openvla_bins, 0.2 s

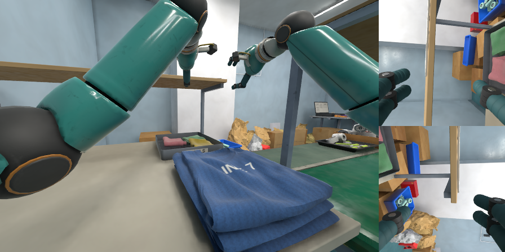R 182 -210 517, -24 3 97, -6 -100 2, 80, tips 0 -49 146, 12 48 147, -12 48 147. L -12 -202 457, -3 1 100, 4 100 -1, 79, tips 0 49 145, 12 -48 146, -12 -47 146. Base. Head -6 9. Camera 236, 0 -99 -15

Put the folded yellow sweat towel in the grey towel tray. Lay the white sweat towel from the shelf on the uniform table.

125 125 148 128 128 128 162 128 128 128 128 128 128 128 128 128 125 126 147 128 128 128 162 128 128 128 128 128 128 128 128 128 128 128 128 128 128
